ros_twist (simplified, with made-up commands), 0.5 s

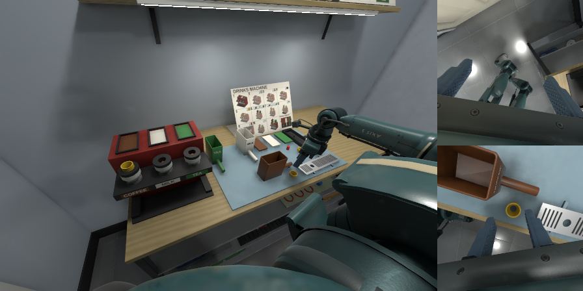R 285 -568 105, 16 6 -99, 32 -95 -1, 45. L 340 400 350, 0 -1 -100, 65 -76 1, 110. Base. Head -34 38. Camera 101 -48 530, 65 -44 -62, -56 -83 0

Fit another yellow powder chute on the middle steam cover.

right_twist: {linear: {x: 0.000, y: -0.002, z: -0.037}, angular: {x: -0.01, y: 0.01, z: 0.00}}
right_gripper: {position: 0.045}
left_twist: {linear: {x: 0.000, y: 0.000, z: 0.000}, angular: {x: 0.00, y: 0.00, z: 0.00}}
left_gripper: {position: 0.110}
cmd_vel: {linear: {x: 0.000, y: 0.000}, angular: {z: 0.000}}
head: {pan: 0.00, tilt: 0.00}
